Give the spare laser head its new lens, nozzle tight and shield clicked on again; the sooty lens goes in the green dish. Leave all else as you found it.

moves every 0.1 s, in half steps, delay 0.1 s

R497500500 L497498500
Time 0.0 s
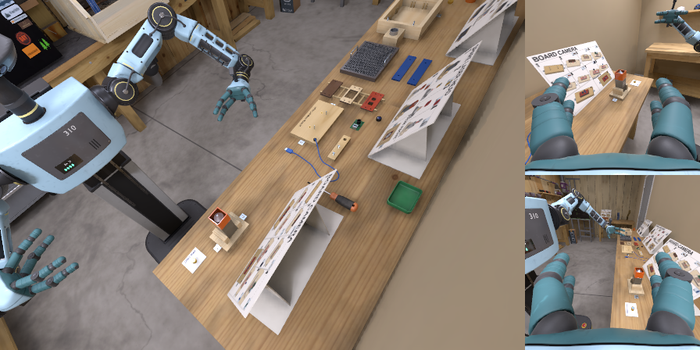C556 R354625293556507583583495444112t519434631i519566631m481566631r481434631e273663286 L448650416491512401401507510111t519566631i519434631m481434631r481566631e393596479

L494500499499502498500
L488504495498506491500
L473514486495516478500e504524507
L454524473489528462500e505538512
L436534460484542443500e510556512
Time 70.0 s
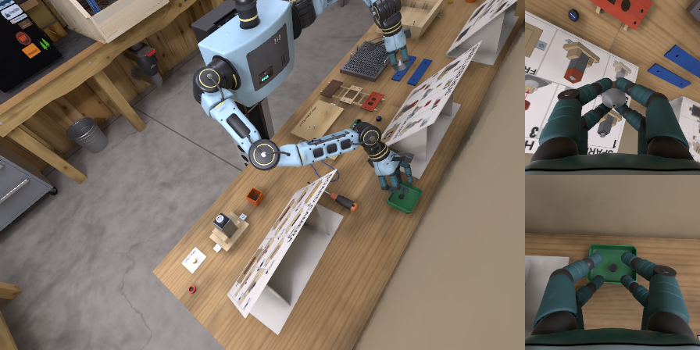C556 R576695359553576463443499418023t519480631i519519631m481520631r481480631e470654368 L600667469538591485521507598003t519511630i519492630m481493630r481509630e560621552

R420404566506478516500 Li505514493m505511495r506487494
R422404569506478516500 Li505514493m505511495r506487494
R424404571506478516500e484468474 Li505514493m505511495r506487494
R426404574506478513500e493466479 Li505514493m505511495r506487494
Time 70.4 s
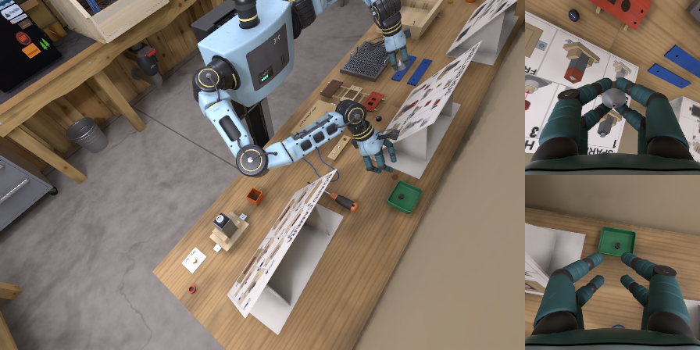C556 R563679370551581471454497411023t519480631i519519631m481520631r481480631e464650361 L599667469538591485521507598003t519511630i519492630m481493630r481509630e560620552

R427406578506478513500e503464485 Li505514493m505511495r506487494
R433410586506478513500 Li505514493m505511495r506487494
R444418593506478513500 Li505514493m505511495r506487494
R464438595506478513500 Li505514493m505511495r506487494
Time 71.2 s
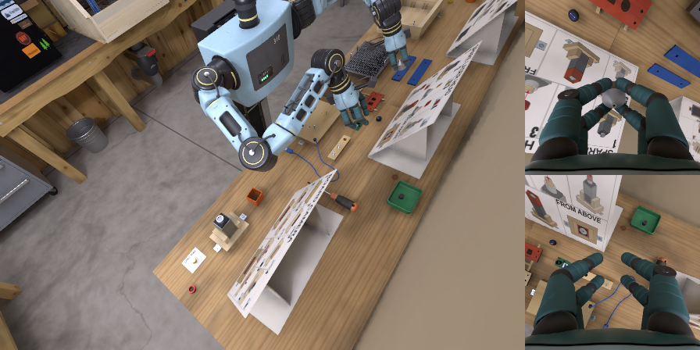C556 R548657399545589488478498403023t519480631i519519631m481520631r481480631e471643362 L599667469538591485521507598003t519511630i519492630m481493630r481509630e560620552

R536552543504486505500 Li505514493m505511495r506487494
R522534523504490502500 Li505514493m505511495r506487494
R508518509 Li505514493m505511495r506487494
Li505514493m505511495r506487494
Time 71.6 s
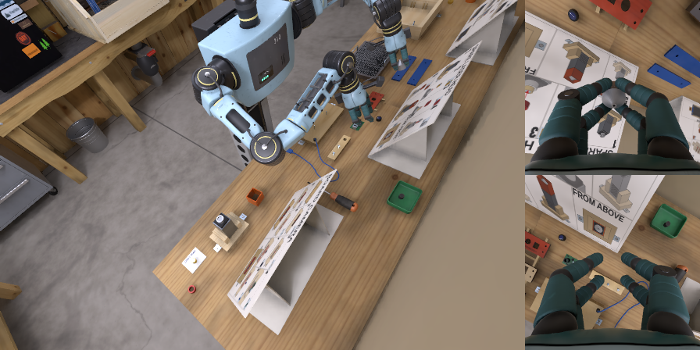C556 R554666408542591494486499401023t519480631i519519631m481520631r481480631e476645367 L600667469538591485521507598003t519511630i519492630m481493630r481509630e560620552

Li505514493m505511495r506487494
Li505514493m505511495r506487494
Li505514493m505511496r506487494
Li505514493m505511496r506487494 B499498500
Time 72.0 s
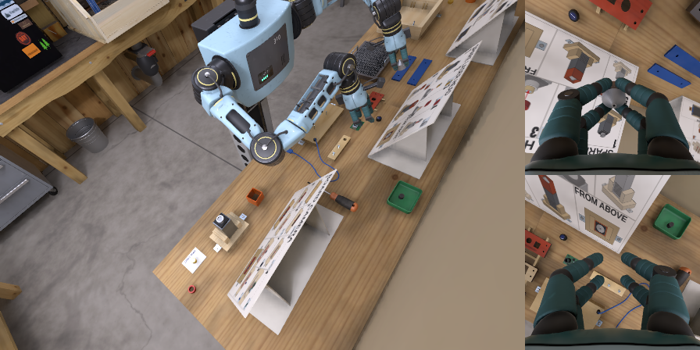C556 R555666408542591495487500401023t519480631i519519631m481520631r481480631e476646367 L599667469538591485521507598003t519511630i519492630m481493630r481509630e560620552

Li505514493m505511495r506487494 B498494500
Li505514493m505511495r506487494 B495488500
Li505514493m505511495r506486494 B493482501
Li505514493m505511495r506486494 B490476501
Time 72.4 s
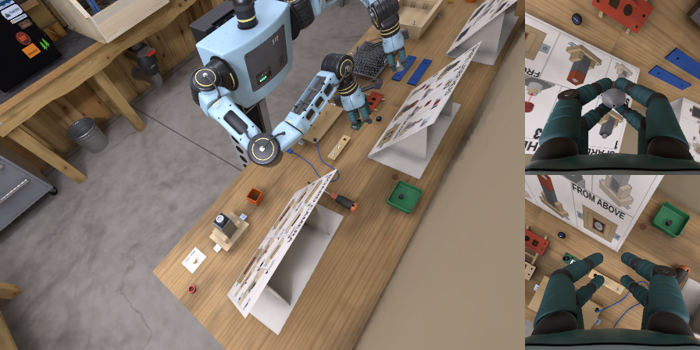C556 R552667406542591495487500401023t519480631i519519631m481520631r481480631e473646366 L597667468538591485521507598003t519511630i519492630m481493630r481509630e558620550

Li505514493m505511495r506486494 B488470501
Li505514493m505511495r506486494 B486464501
Li505514493m505511495r506486494 B484459501
Li505514493m505511494r506486493 B482455501
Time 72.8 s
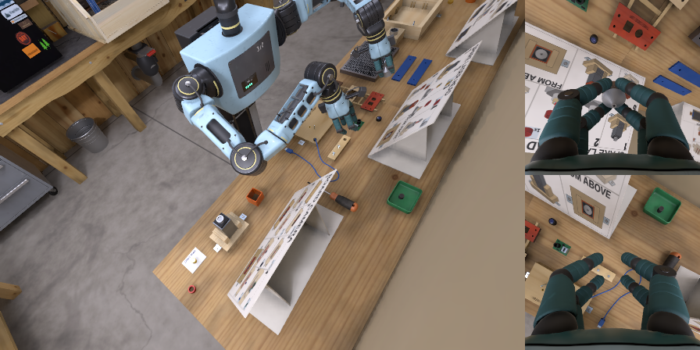C556 R539666400542591495487500401023t519480631i519519631m481520631r481480631e461646360 L583667461538591485521507598003t519511630i519492630m481493630r481509630e546620544

Li505514493m505511494r506486493 B480451501
R496498501 Li505514493m505511495r505486493 B479446501
Li505514493m505511495r505486493 B477442501
Li505514493m505511495r505486493 B476439502
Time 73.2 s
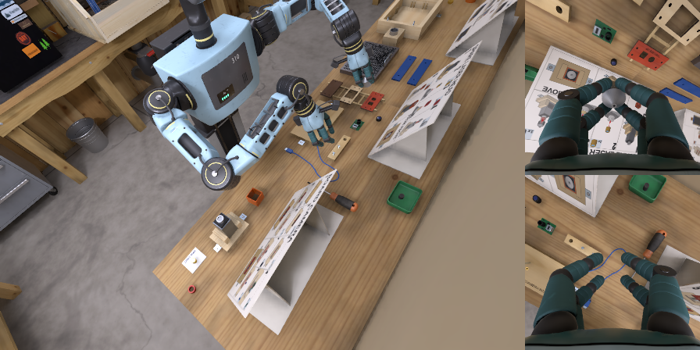C556 R518666389542591495488500401023t519480631i519519631m481520631r481480631e442646349 L562667451538591485520507598003t519511630i519492630m481493630r481509630e525620534

Li505514493m505511495r505486493 B475437502
Li505514493m505511495r505486493 B474435502
Li505514493m505511495r505486493 B473433501
Li505514493m505511495r505486493 B473432502
